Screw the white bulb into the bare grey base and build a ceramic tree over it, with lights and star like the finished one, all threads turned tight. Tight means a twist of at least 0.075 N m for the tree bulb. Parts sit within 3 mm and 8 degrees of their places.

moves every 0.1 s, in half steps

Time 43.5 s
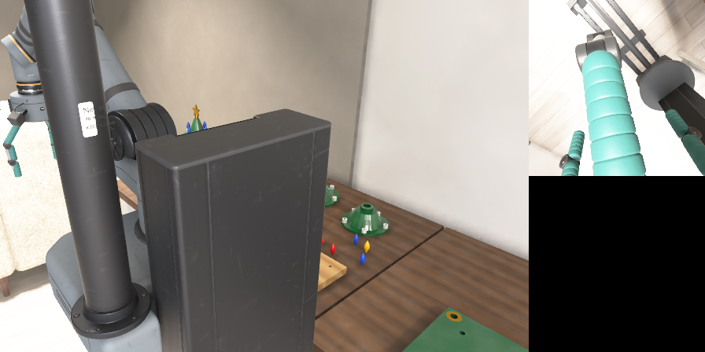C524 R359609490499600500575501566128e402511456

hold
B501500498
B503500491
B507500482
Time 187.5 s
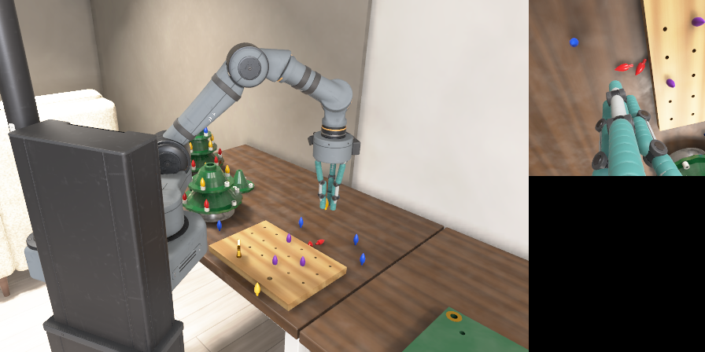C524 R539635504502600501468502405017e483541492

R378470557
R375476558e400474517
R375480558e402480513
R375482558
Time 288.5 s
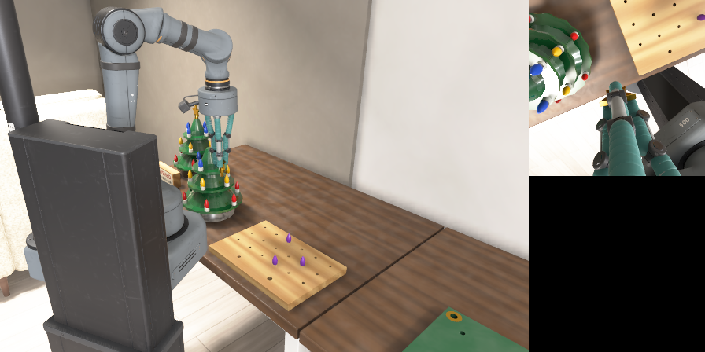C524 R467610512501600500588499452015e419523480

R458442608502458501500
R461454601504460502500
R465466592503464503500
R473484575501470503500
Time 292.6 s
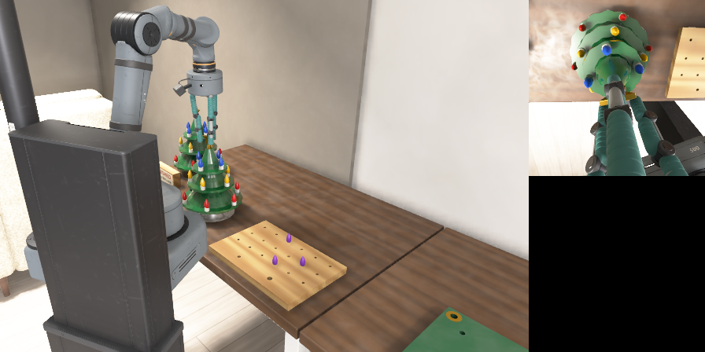C524 R454604545500600502600500495033e424526493

R481450507
R465432515498500499527
R434430525
R407438537
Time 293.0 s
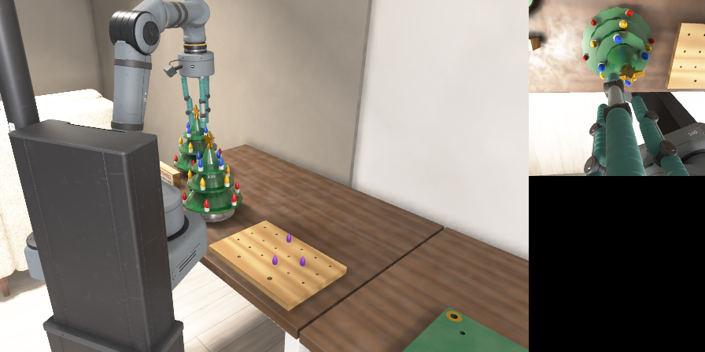C524 R446591548501600502600499495040e422526493

R388456544
R382474548
R386492545
R397508539
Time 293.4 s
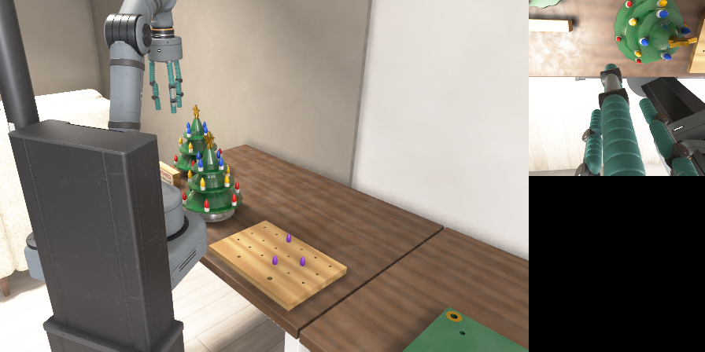C524 R421584558501600501600499495060e416528501

R418518531
R441524524
R465526515
R484522506
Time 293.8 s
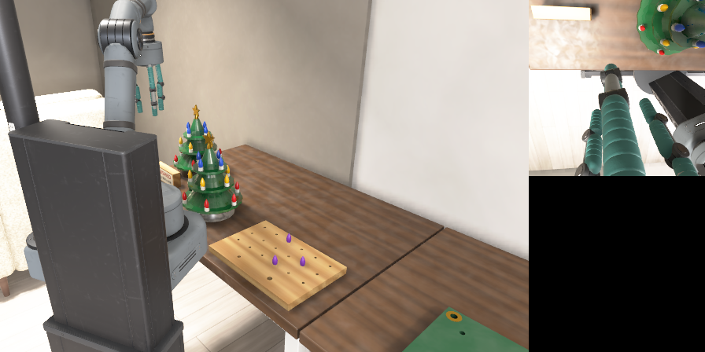C524 R408588563501600500600499495060e410531506

R495510502
hold
R500500500
hold
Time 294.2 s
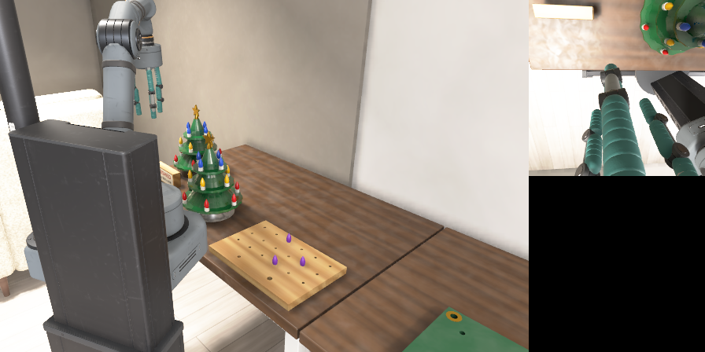C524 R407590563500600501600500495060e410531506

hold
hold
hold
hold
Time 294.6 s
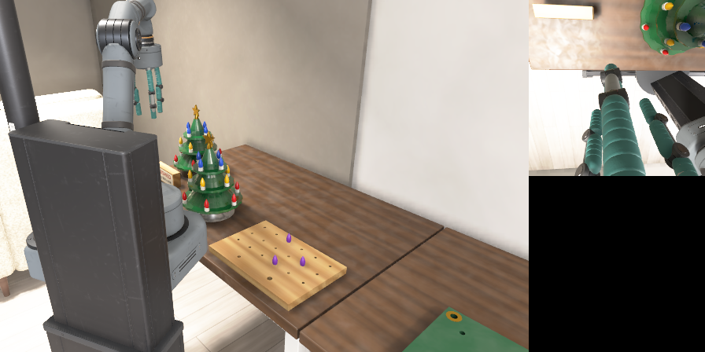C524 R407590563500600501600500495060e410531506

hold
hold
hold
hold
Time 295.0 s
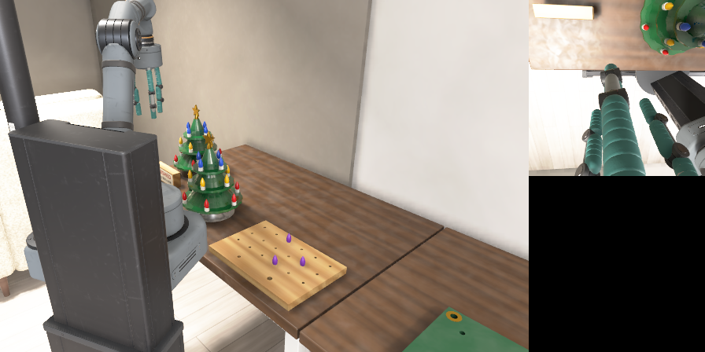C524 R407590563500600501600500495060e410531506

done
